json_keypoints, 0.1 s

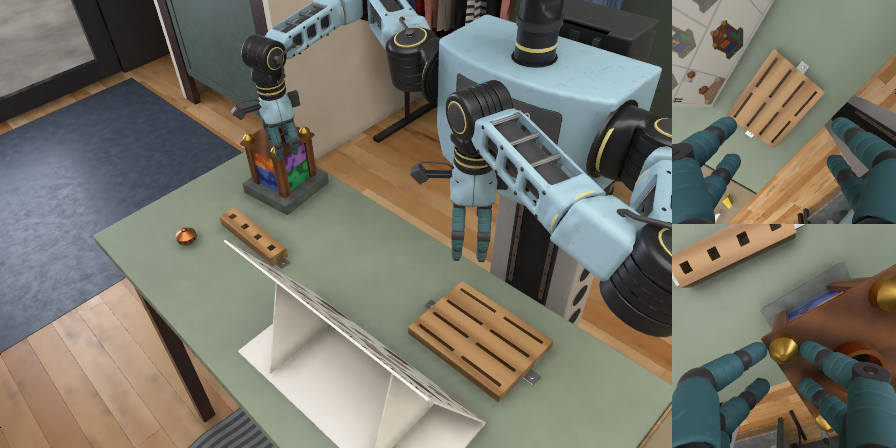R 244 -471 166, -2 1 -100, -35 -94 0, 27, tips 18 -22 131, 19 21 131, -19 21 131, -19 -21 131. L 252 51 251, 0 0 -100, -78 -63 0, 79, tips 19 48 131, 19 -48 131, -19 -48 131, -19 48 131. Base. Camera 802 453 895, -44 -60 -67, -75 65 -10
{"right": {"points": [246.1, -471.9, 285.6, 252.4, -448.9, 165.7, 235.8, -492.6, 165.6], "thumb": [18.3, -21.8, 130.8], "index": [18.6, 21.2, 130.9], "middle": [-18.6, 21.2, 130.9], "ring": [-18.6, -21.2, 130.8]}, "left": {"points": [252.6, 50.9, 371.2, 213.3, 20.2, 251.3, 290.9, 82.4, 251.2], "thumb": [19.0, 47.8, 130.8], "index": [18.6, -47.9, 131.3], "middle": [-18.6, -48.0, 131.1], "ring": [-18.6, 48.0, 130.9]}, "base": [0.0, 0.0, 0.000]}

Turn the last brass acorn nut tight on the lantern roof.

{"right": {"points": [244.6, -473.3, 284.8, 249.0, -450.2, 164.8, 237.5, -495.6, 164.8], "thumb": [18.2, -21.9, 130.7], "index": [18.6, 20.4, 130.8], "middle": [-18.6, 21.5, 131.0], "ring": [-18.6, -20.9, 131.0]}, "left": {"points": [252.7, 51.0, 371.1, 213.4, 20.1, 251.2, 291.1, 82.5, 251.0], "thumb": [18.9, 48.0, 130.8], "index": [18.6, -47.6, 131.0], "middle": [-18.6, -48.6, 130.9], "ring": [-18.6, 48.6, 130.6]}, "base": [-0.1, -0.1, 0.000]}
